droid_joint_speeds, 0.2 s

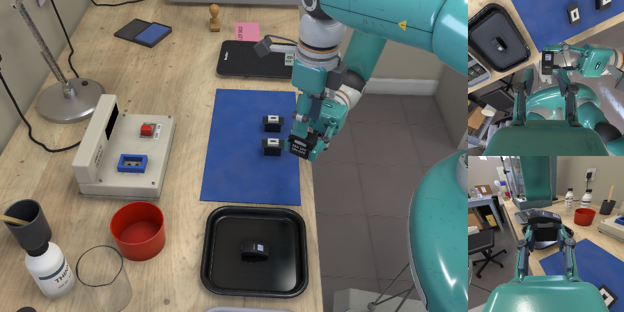R joints 15 38 129 93 70 6, 462 -47 125, 35 94 0, 94 -35 -1, 38. L joints -38 37 78 -16 78 23, 461 -39 201, 0 0 -100, -34 -94 0, 45. Torso joints 523. Camera 464 572 721, 14 -68 -72, -98 -21 0

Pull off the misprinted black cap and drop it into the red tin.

[-0.02, -0.01, 0.04, 0.03, 0.00, -0.04, 0.70, 0.00, 0.00, -0.01, 0.00, 0.00, 0.00, 0.53, 0.000]
